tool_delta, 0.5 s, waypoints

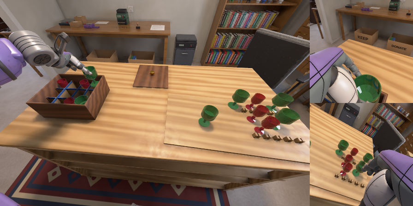R 404 168 39, 0 100 0, 34 0 94, 96, tips 15 -12 123, 21 106 124, 4 106 125, -13 107 122. L -324 293 477, 39 85 34, 67 -1 -74, 34, tips 14 -14 124, 15 -79 125, 7 -45 62, -10 -43 55. Base. Head 20 48. Camera 458, 0 74 67, 100 0 0

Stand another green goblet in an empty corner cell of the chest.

R500500500 L472500547500500500485t501485498i501513498m500500500r500500500 B500500500
